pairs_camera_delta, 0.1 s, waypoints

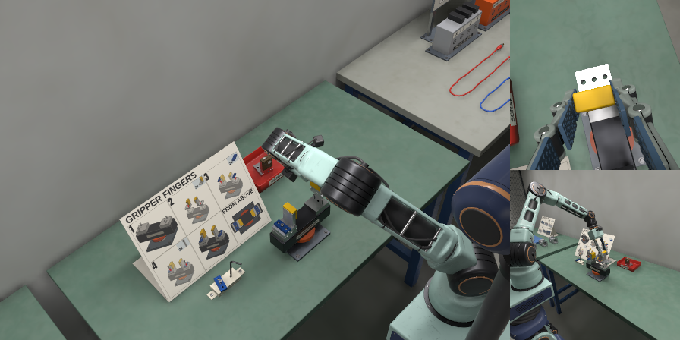R 181 29 1608, 43 33 84, 67 50 -55, 39. Base. Camera 1426, -6 -68 -73

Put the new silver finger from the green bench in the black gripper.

position x=-9 y=+11 z=+0 rotation rx=+0.2 ry=+0.5 rz=-0.1 grip=-10 | base forward=+0 left=+0 turn_left=+0.0
